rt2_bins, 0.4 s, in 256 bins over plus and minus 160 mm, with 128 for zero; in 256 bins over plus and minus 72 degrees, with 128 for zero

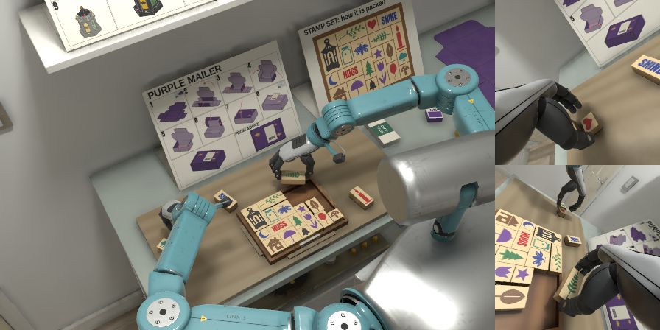R 551 -43 97, 1 0 -100, 63 77 0, 59, tips 15 10 125, 21 83 125, 4 84 125. L 600 282 71, -1 0 -100, -99 -17 0, 50, tips 15 -14 124, 21 -79 125, 4 -79 125. Base. Camera -128 547 1182, 55 -36 -76, -60 -80 -5

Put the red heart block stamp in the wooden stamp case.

0 102 120 121 129 128 173 139 128 128 128 128 128 128 128 128 128 128 128 128 128 128 128 120 128 128 128 128 128 128 128 128 128 128 128 128
